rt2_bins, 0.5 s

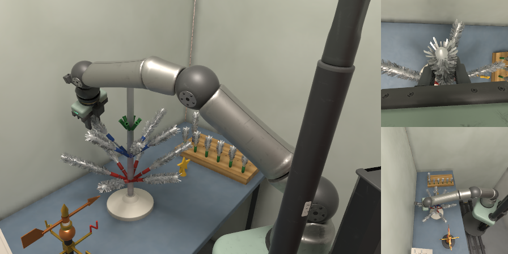R 586 464 285, 45 -8 -89, 57 -74 36, 30. Base. Camera -441 520 787, 83 -33 -45, -33 -94 8

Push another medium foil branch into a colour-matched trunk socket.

0 121 114 115 127 129 129 192 128 128 128
